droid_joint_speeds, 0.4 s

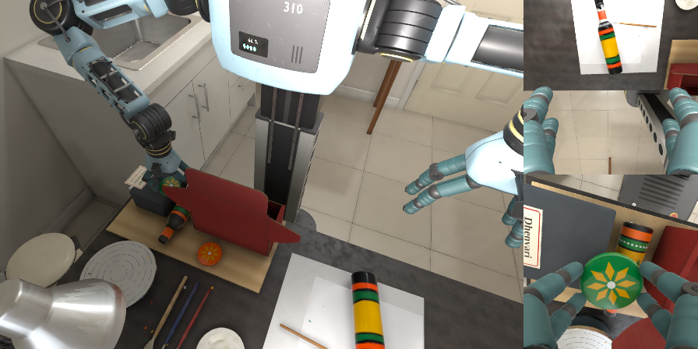R joints 66 64 -111 129 53 -66 -30, 291 -214 129, 0 0 -100, -27 96 0, 55, tips 19 -35 131, 19 36 131, -19 36 131, -19 -35 131. L joints 119 89 -99 121 101 -108 123, 357 377 445, 0 0 -100, 0 -100 0, 112, tips 19 66 131, 19 -66 131, -19 -66 131, -19 66 131. Torso joints 819. Base. Camera 678 189 785, -61 -21 -76, -38 93 4

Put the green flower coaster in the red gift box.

[-0.15, -0.92, 0.14, -0.21, -0.01, -0.34, 0.57, 0.64, 0.000, 0.000, 0.000, 0.000, 0.000, 0.000, 0.000, 0.000, 0.000, 0.000, 0.000, 0.000, 0.00, 0.00, 0.00, 0.01, 0.00, 0.00, 0.00, 0.00, 0.000, 0.000, 0.000, 0.000, 0.000, 0.000, 0.000, 0.000, 0.000, 0.000, 0.000, 0.000, 0.000, 0.000, 0.000, 0.000]
